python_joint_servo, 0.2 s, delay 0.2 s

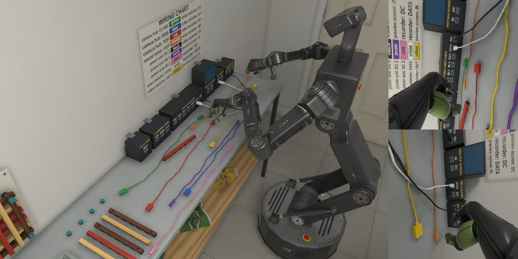R joints 53 56 -65 117 17 -70 19, 539 -280 932, 39 -54 -75, 85 53 5, 15, tips 15 25 124, 15 68 125, 6 43 74, -10 40 66, -21 39 60. L joints 40 47 -50 121 10 -84 15, 516 261 936, 33 57 -75, -90 44 -6, 16, tips 15 -25 125, 15 -68 125, 6 -44 75, -10 -40 66, -21 -39 60. Torso joints 429. Base. Camera -97 1438 1911, 41 -67 -62, -86 -52 -1
right.servo_j([0.923, 0.974, -1.139, 2.034, 0.299, -1.222, 0.329])
right.gripper.move(0.015)
right.move_thumb(0.015, 0.025, 0.124)
right.move_index(0.015, 0.068, 0.125)
right.move_middle(0.006, 0.043, 0.074)
right.move_ring(-0.010, 0.040, 0.066)
right.move_little(-0.021, 0.039, 0.060)
left.servo_j([0.704, 0.823, -0.880, 2.111, 0.167, -1.466, 0.263])
left.gripper.move(0.016)
left.move_thumb(0.015, -0.025, 0.125)
left.move_index(0.015, -0.068, 0.125)
left.move_middle(0.006, -0.044, 0.075)
left.move_ring(-0.010, -0.040, 0.066)
left.move_little(-0.021, -0.039, 0.060)
torso.move(0.429)
base.move(0.000, 0.000, 0.000)

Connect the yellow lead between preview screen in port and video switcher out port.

right.servo_j([0.915, 0.868, -1.117, 2.016, 0.270, -1.522, 0.484])
right.gripper.move(0.016)
right.move_index(0.016, 0.068, 0.125)
left.servo_j([0.662, 0.834, -0.816, 2.099, 0.154, -1.663, 0.400])
left.move_middle(0.006, -0.043, 0.074)
